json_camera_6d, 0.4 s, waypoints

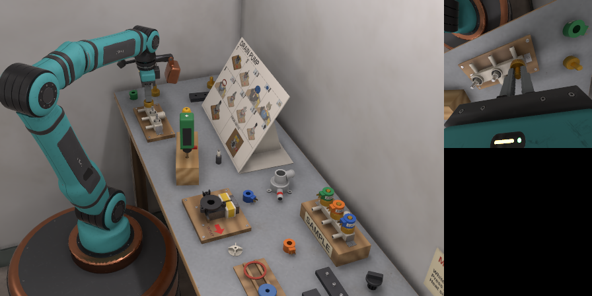R -264 -184 1947, -2 80 60, -23 -59 77, 13. Camera 1112, 2 -80 -60
{"arm": {"position": [-0.264, -0.184, 1.947], "rotation": [-0.973, 0.121, -0.195, -0.228, -0.591, 0.774], "gripper": 0.013}}

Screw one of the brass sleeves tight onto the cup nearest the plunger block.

{"arm": {"position": [-0.264, -0.182, 1.949], "rotation": [-0.686, -0.450, 0.572, 0.728, -0.402, 0.556], "gripper": 0.000}}
